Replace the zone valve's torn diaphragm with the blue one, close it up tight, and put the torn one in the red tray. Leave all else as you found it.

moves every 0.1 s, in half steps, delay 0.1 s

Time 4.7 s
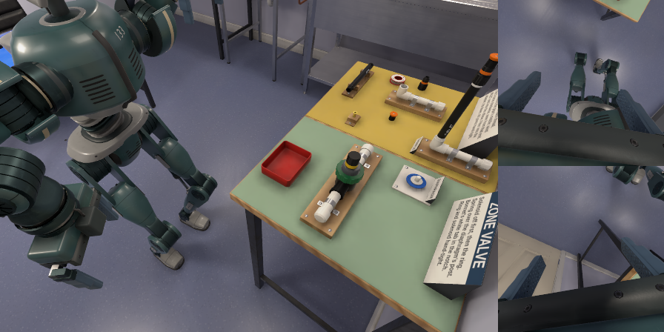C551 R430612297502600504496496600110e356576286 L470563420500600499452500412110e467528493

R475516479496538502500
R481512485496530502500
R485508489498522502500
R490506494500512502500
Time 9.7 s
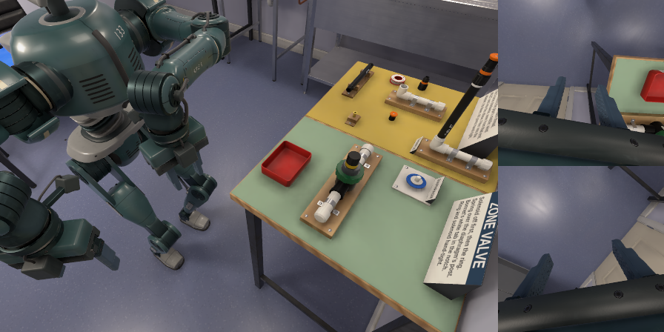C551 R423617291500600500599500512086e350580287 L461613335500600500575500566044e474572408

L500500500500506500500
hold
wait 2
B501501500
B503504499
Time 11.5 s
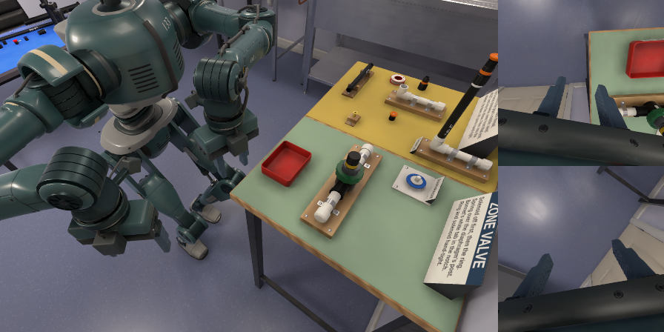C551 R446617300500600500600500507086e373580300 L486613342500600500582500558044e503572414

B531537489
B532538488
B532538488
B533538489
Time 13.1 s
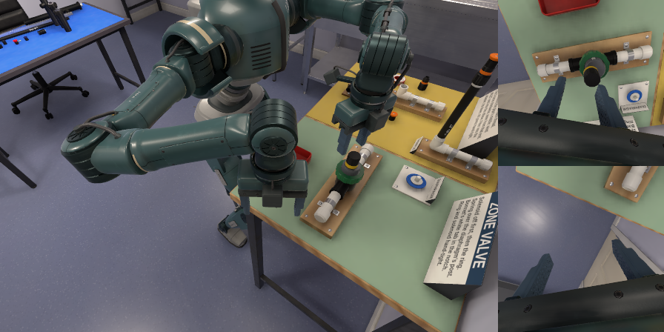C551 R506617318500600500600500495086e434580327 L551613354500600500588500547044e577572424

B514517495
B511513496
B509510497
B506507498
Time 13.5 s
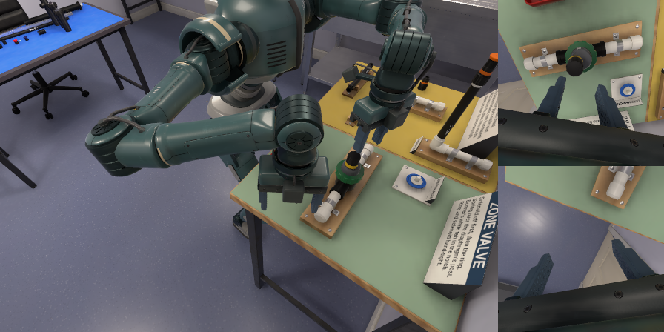C551 R514617320500600500600500493086e442580329 L560613355500600500589500546044e586572424

hold
hold
hold
hold
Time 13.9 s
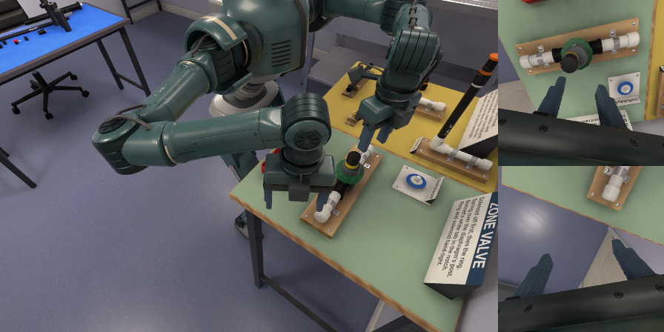C551 R516617320500600500600500493086e444580330 L561613355500600500589500545044e588572425

hold
hold
hold
L490504502
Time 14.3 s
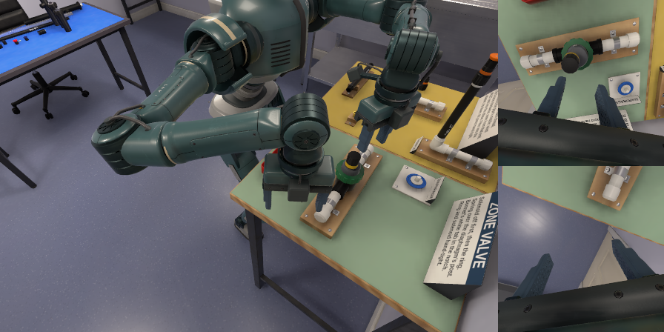C551 R516617320500600500600500493086e443580330 L561613355500600500589500545044e588572425

L478514503
L470532503
L470550503500502500500
L480558503
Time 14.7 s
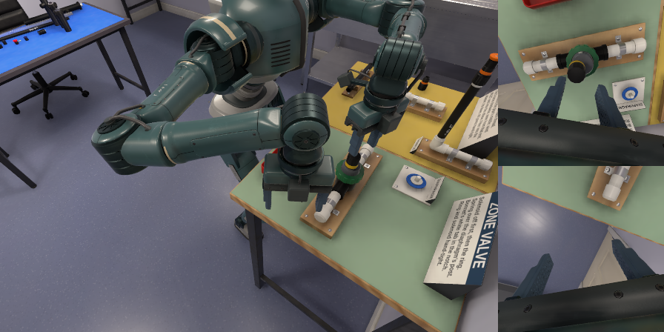C551 R516617320500600500600500493086e443580330 L557618356500600500589500545044e587574424

L494558502
L500542500
L502524500
hold
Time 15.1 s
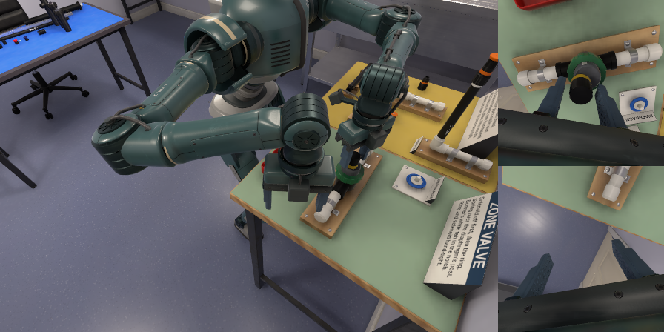C551 R516617320500600500600500493086e443580330 L555628356500600500589500545044e588581424

L500502500
L500500500500500500460
L500500500500500500460
L500500500500500500460
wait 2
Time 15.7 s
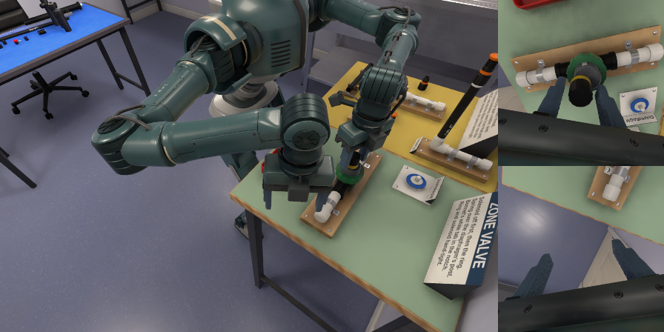C551 R516617320500600500600500493086e443580330 L555629356500600500589500545040e588581424

L500500500500500500465
hold
hold
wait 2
L500500500500454500500
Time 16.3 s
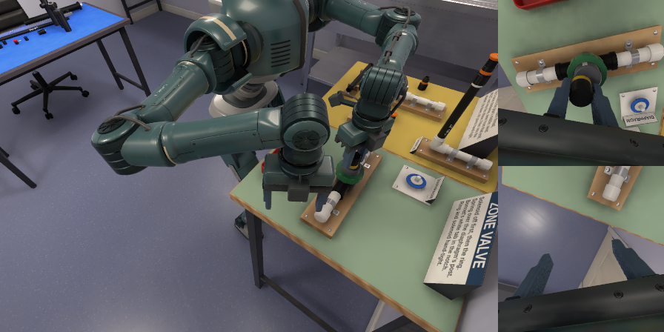C551 R516617320500600500600500493086e443580330 L555629356500600500589500545029e588581424

L500500500500408500500e500494500
L500500500500388498500
L500500500500388498500
L500500500500388498500
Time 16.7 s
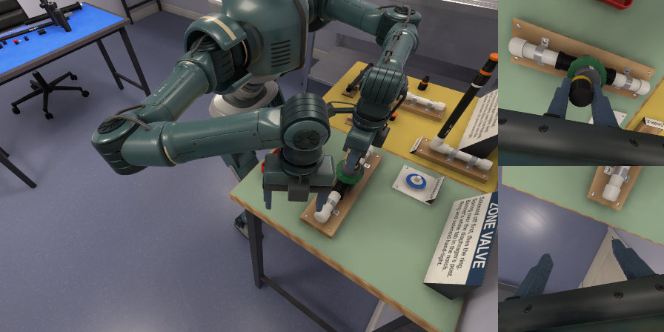C551 R516617320500600500600500493086e444580330 L555629356500600500545500589029e588581424

L500500500500388498500e498498498
L500500500500388498500
L500500500500390498500
L500500500500390498500e498496498
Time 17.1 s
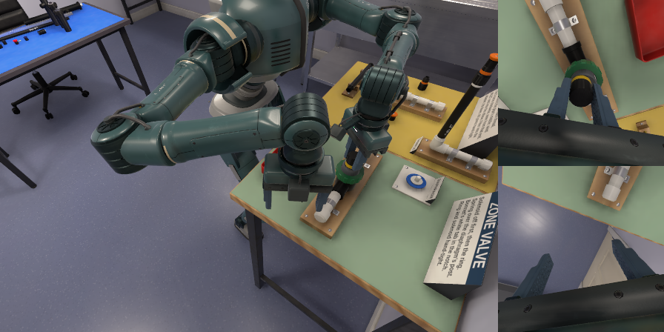C551 R516617320500600500600500493086e443579330 L555629356499600500464500593029e588581424

L500500500500388498500
L500500500500388498500
L500500500500388498500
Re502500500 L500500500502388498500e496496498
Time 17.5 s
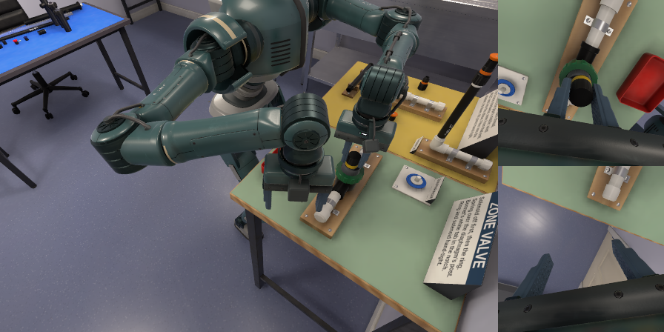C551 R516617320500600500600500493086e443579330 L555629356499600499407499536029e589582424

L500500500502388498500
L500500500502390498500
L500500500502390498500
L500500500502388498500e494496496
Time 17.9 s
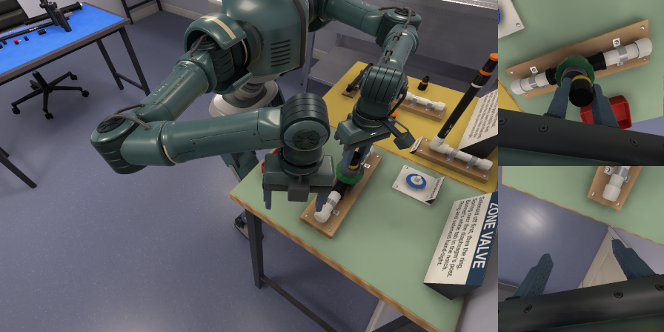C551 R516617320500600500600500493086e443579330 L555629356499600499410499456029e588582424

L502500500502388498500
L502500500502388498500
L502500500502392498500
L502500500502412498500e496496498
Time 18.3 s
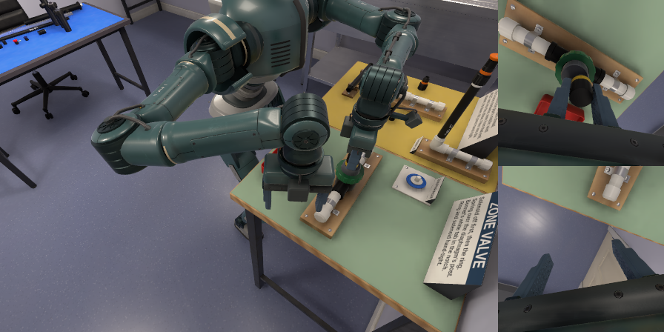C551 R516617320500600500600500493086e443579330 L555629356500600499472499404029e588582424

L502500500502436498510
L502500500502466498509
L500500500502488500500
hold
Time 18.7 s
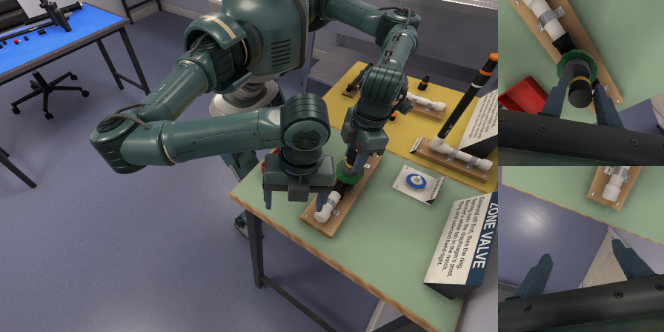C551 R516617320500600500600500493086e443579330 L555629356500600500511500401038e588582424

L498500502500508500500
L498500502500548500500
L500500500500588500500
L500500500500608500500
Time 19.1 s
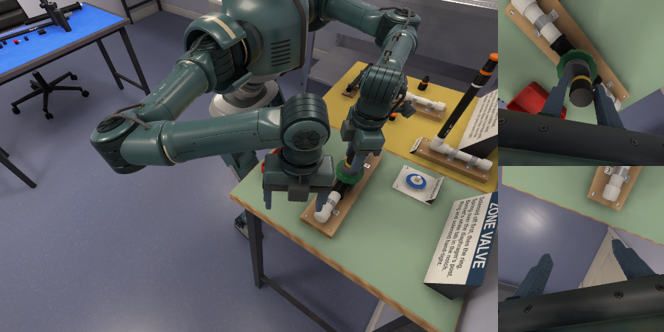C551 R516617320500600500600500493086e443579330 L555628356500600500488500401038e588582424

L500500500500610500500e500494500
L500500500502610500500
L500500500502610500500
L500500500500612502500
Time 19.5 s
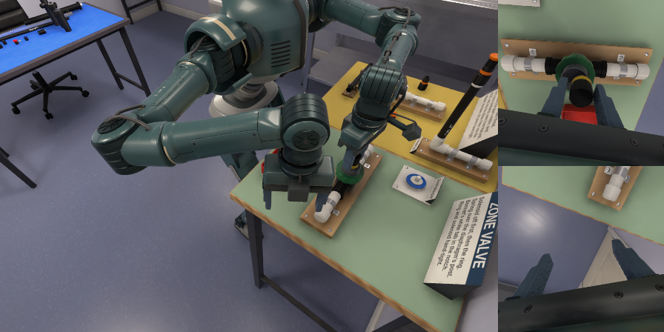C551 R516617320500600500600500493086e443580330 L555629356500600500419500441038e588582424

L500500500500612502500e500496498
L500500500500612500500
L500500500500612500500
L500500500502610500500
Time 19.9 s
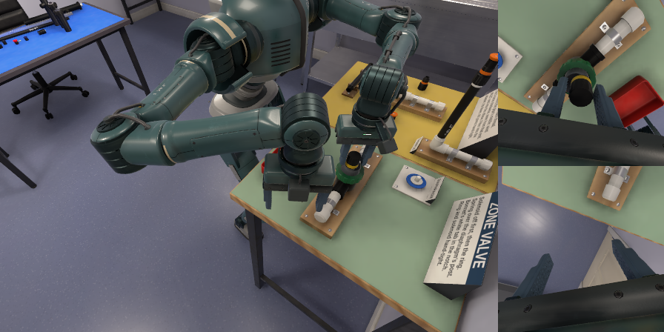C551 R516617320500600500600500493086e443579330 L555628356500600500402500521038e588581424

L502500500502610500500e498494500
L500500500500612500500
L500498500500612502500
L500498500500610502500
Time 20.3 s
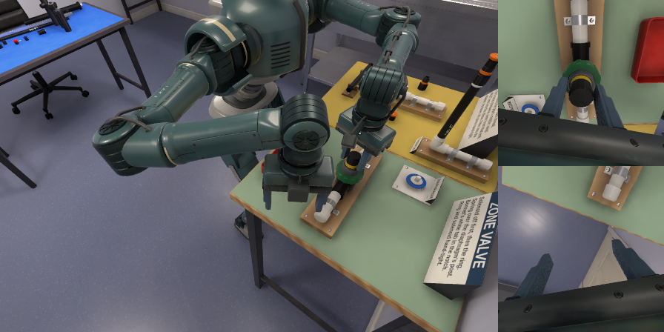C551 R516617320500600500600500493086e444580330 L555628356500600500449500586038e588581424

L500502500500610500500e502496502
L500500500500612500500
L500500500500612500500
L500502500500610500500
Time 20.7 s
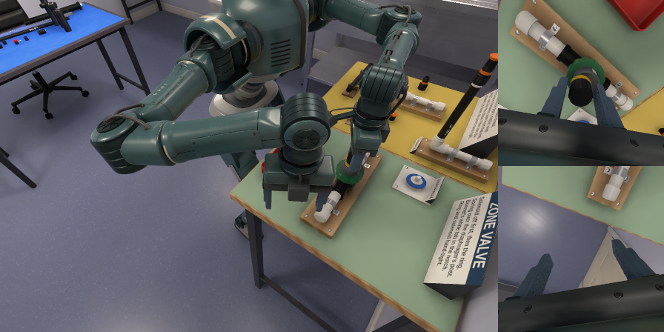C551 R516617320500600500600500493086e443579330 L555628356500600500529500596038e588581424

L500500500500608500500
L498500500500588500500e498494498
L500500500500564500500
L500498500500534500500
